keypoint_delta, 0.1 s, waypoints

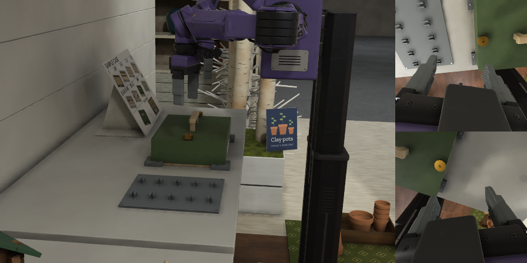R 20 313 1820, 0 100 0, -45 0 89, 80. L -28 313 1422, 0 100 0, 42 0 91, 80. Base. Camera 533, 0 28 96, 100 -2 0

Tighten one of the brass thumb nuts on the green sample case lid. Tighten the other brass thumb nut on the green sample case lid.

done
